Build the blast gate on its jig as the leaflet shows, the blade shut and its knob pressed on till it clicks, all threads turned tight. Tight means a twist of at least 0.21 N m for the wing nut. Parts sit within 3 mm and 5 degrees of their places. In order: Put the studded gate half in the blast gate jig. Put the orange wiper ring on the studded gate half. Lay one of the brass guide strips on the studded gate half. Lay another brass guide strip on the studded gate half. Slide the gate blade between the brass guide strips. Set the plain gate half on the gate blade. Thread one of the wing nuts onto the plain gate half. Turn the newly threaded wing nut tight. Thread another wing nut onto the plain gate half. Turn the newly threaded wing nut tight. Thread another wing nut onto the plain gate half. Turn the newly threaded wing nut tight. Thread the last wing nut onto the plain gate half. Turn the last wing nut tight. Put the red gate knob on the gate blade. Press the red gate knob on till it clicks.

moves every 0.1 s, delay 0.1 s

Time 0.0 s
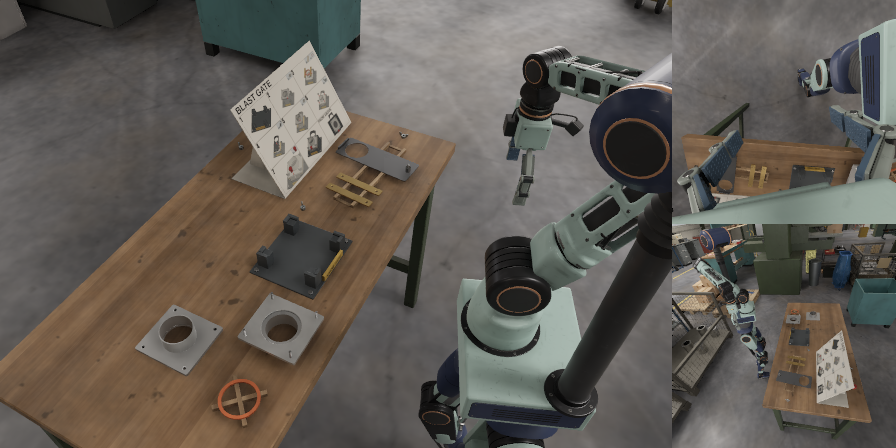C546 R596709484501600499488499401138e631621406

hold
R498500501500499500500
R492500502501497500500
R482500505502493501500e492494505
R470500508503488501500e486490509
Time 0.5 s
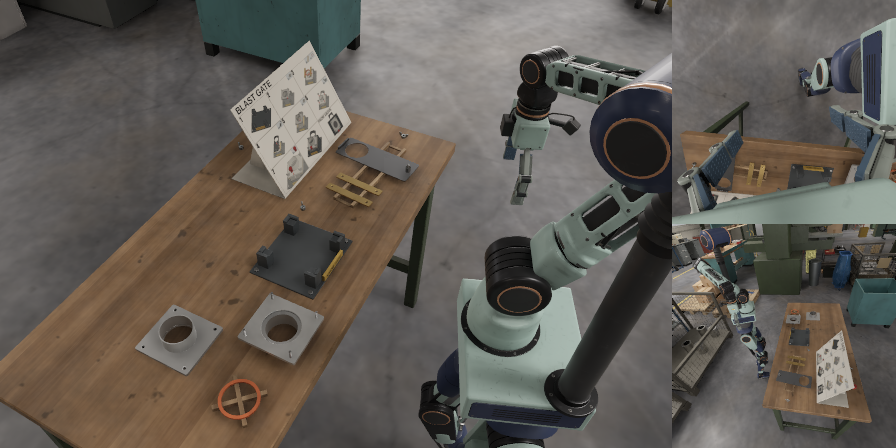C546 R593709485500600500491500400138e630621406

R458500510505483502500e482489512
R445501511506478503500e476486514
R434502509507474503500e470484515
R425504504508470503500e465483514
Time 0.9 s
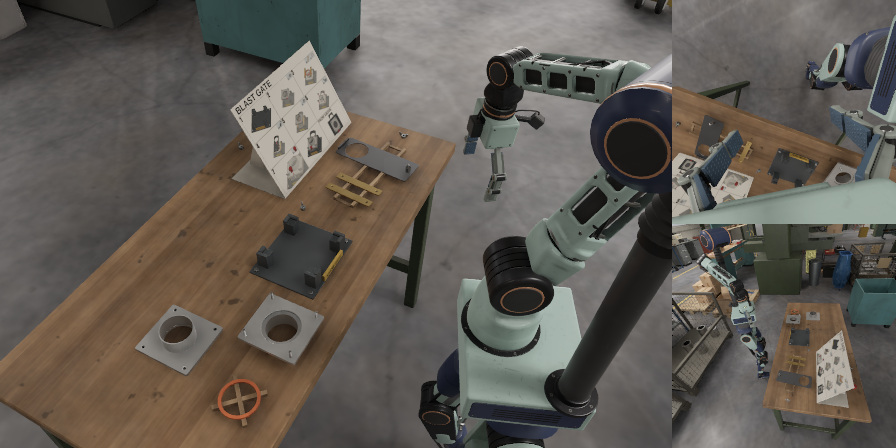C546 R573709489497600507520507402138e622616412

R417506498509467503500e460484512
R410508491510465504500e456484509
R406511482511463504500e452486505
R405514473513461504500e449488499
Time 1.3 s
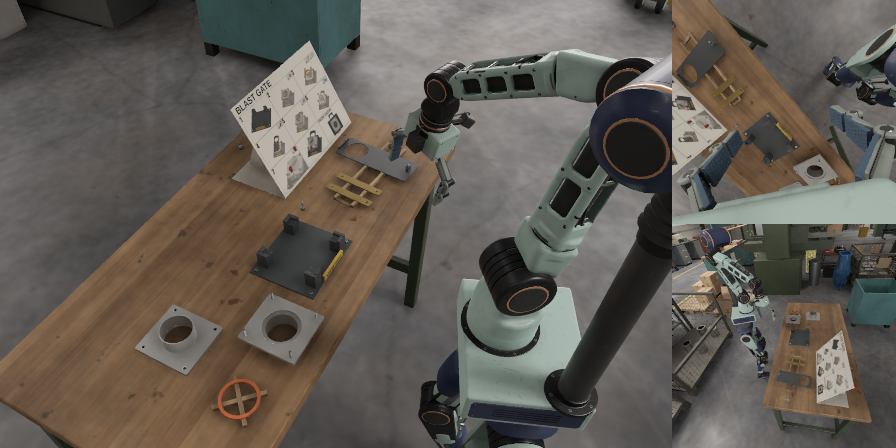C546 R536713488487598516564520426138e603608418

R410516465514461504500e449491493
R413519456515460503500e447494487
R421521451515461503500
R428523446516461503500
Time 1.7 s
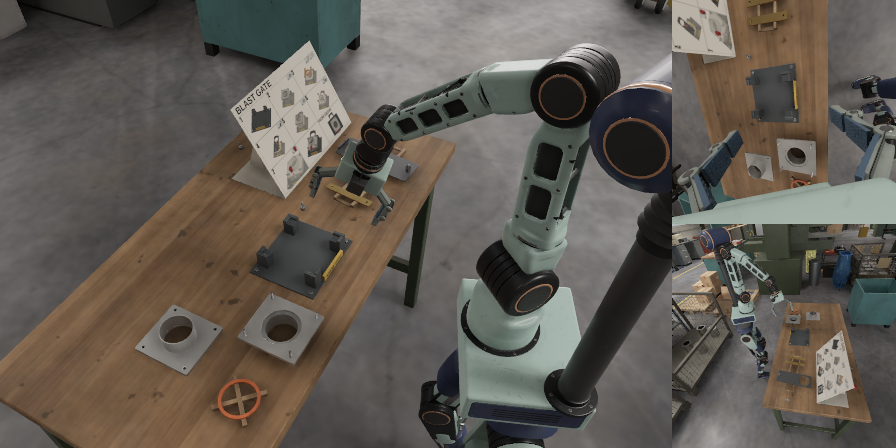C546 R498721472473593524593532480138e578604415

R440523445517464502500
R449523444519465502500e460507465
R459522445519467502500e465510460
R468519450518470502500e473512461
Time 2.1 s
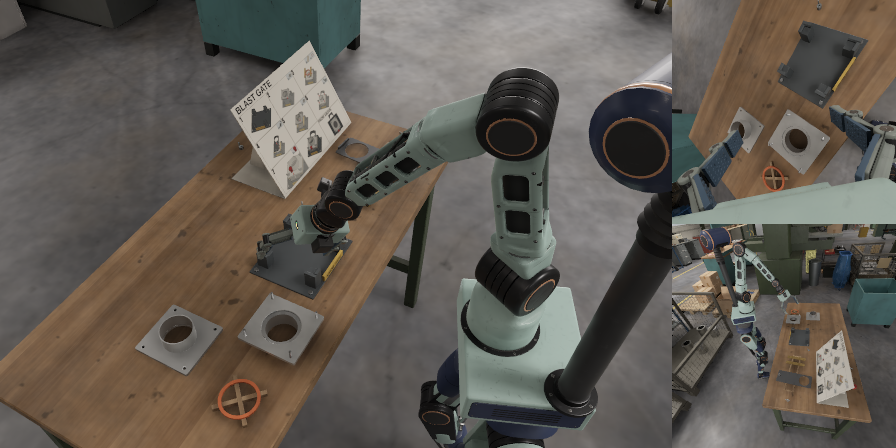C546 R473731449458586530588529538138e556606401

R475517454518472502500e477513462
R482514461517476502500e483513466
R487512466516479501500e487513469
R490510472515482501500e491513472
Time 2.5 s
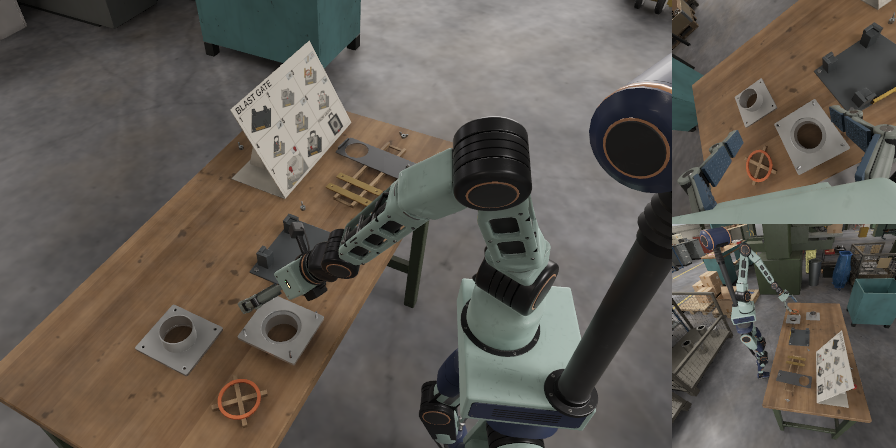C546 R463738431445577533565515575138e546612384

R494507478512486501500e494511477
R497505484509490501500e497508484
R498503489506493501500e498505490
Re499503495
